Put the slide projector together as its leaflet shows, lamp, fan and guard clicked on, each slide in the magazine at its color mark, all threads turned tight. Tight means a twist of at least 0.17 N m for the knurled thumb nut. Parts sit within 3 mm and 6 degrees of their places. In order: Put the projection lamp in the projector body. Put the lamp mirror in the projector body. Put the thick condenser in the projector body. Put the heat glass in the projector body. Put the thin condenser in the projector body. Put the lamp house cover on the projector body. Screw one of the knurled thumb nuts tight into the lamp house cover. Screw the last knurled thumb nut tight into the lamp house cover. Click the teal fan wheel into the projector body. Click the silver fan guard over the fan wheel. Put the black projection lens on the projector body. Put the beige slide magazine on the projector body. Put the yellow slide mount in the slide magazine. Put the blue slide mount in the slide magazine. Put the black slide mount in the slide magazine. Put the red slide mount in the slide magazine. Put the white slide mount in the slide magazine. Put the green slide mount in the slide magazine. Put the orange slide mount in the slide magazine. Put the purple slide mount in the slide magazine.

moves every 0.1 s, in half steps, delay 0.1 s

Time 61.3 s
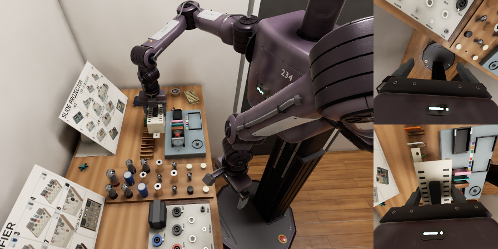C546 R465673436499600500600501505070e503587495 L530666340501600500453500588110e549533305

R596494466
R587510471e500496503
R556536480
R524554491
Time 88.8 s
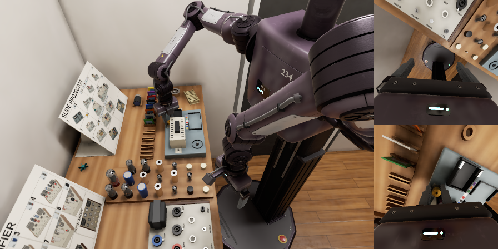C546 R471700450500600500586500551025e509591499 L529666340501600500453500588110e549533305

R515498496
R501498520
R488500530
R486500521
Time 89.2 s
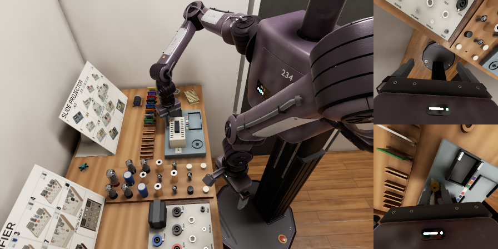C546 R472700450500600500586500552025e510590500 L530666340501600500453500588110e549533305

R491498502
R504498479
R516498466
R513496472
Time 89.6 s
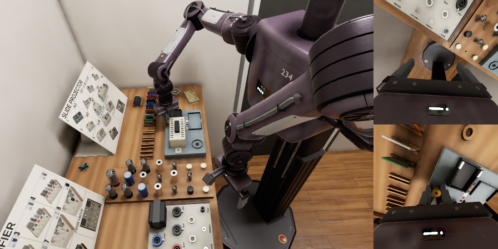C546 R471701450500600500586500551024e509591499 L529666340501600500453500588110e549533305

hold
R501498494
hold
R499498498500500500504
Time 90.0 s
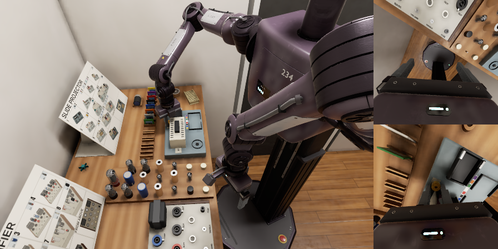C546 R473700448500600500586500551025e508591499 L530666340501600500453500588110e549533305

R498498507
R495498517
R496498514500490503500
R501498504500480503500
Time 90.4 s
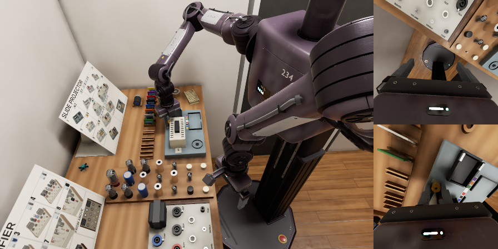C546 R471700450500600500584500554029e509590500 L529666340501600500453500588110e549533305

R504498499500476500500
R503498500500476500500
R502498499500484500500
hold
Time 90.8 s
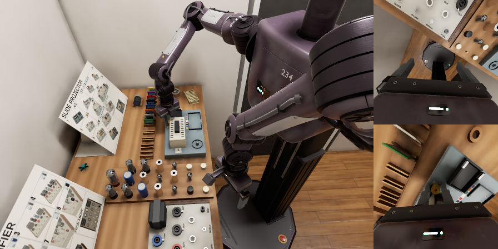C546 R472700450500600500574500567029e509590500 L530666340501600500453500588110e549533305

hold
R503498500500502500481
hold
hold
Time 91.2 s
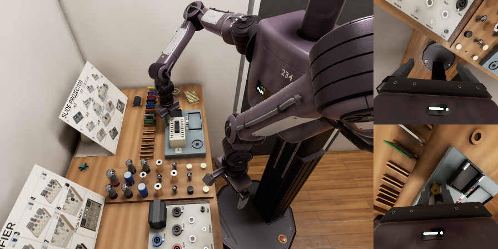C546 R472700450500600500575500566029e509590500 L530666340501600500453500588110e549533305

hold
hold
hold
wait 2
R503498497500510500500
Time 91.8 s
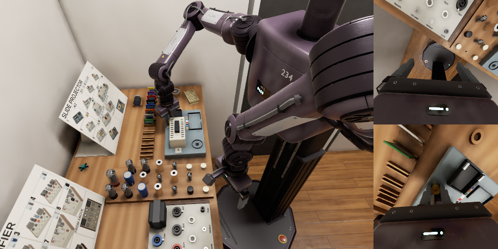C546 R472700450500600500575500566021e509590500 L530666340501600500453500588110e549533305

R503498497500520500500
R503498497500524500500
R502498499500526500500
R502498499501526502500
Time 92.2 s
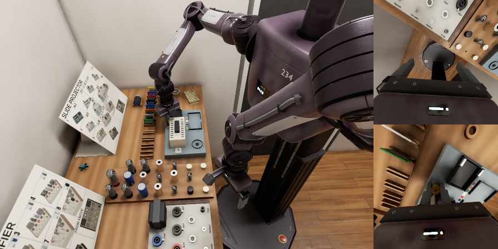C546 R472700450500600500586500550021e509591500 L530666340501600500453500588110e549533305

R502498499501526502500
R502498499500524500500
R502498499500522500500
R502498499500516500500
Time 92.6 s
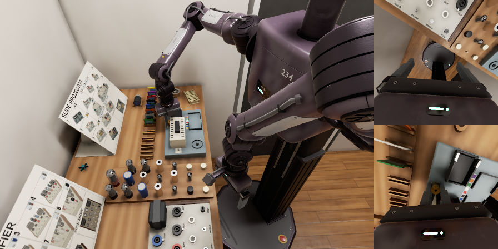C546 R472700450500600500594500535020e509591500 L530666340501600500453500588110e549533305

hold
hold
R502498499500500500510
R502498499500500500509
hold
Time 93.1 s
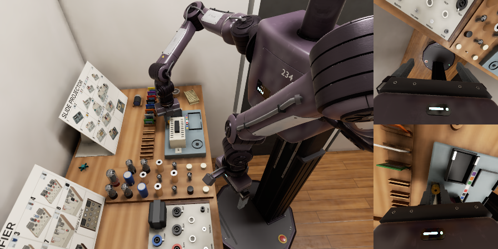C546 R472700450500600500594500534030e509591500 L530666340501600500453500588110e549533305

hold
R503498500500498500500
R503498500500486500500
R504498499500474500500
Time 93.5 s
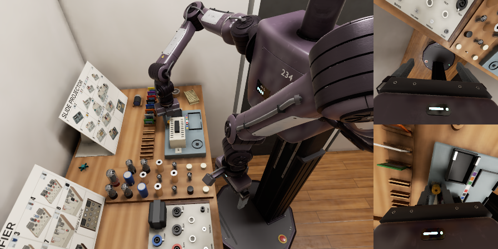C546 R471700450500600500591500541029e509591500 L530666340501600500453500588110e549533305

R504498499500470500500
R503498500500468500500
R502498499500468500500
R502498499501468502500
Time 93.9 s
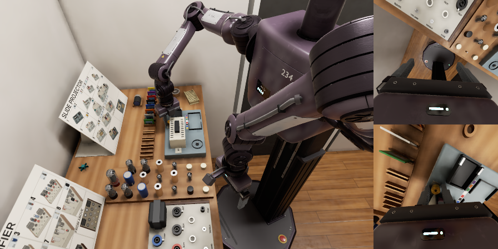C546 R471700450500600500579500561029e509591500 L530666340501600500453500588110e549533305

R503498500501468502500
R504498499500472500500
R503498500500484500500
R502498499500494500500
